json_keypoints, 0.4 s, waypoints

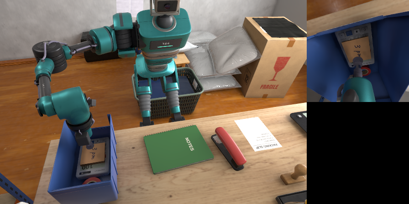R 511 -330 70, 5 0 -100, -1 100 0, 40. Camera 892 -183 574, -73 12 -67, 17 98 -2
{"arm": {"points": [505.1, -330.1, 190.3, 511.2, -360.0, 70.4, 510.9, -300.0, 70.5]}}

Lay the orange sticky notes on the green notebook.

{"arm": {"points": [505.3, -332.5, 164.8, 512.0, -362.4, 45.0, 511.7, -302.4, 45.0]}}
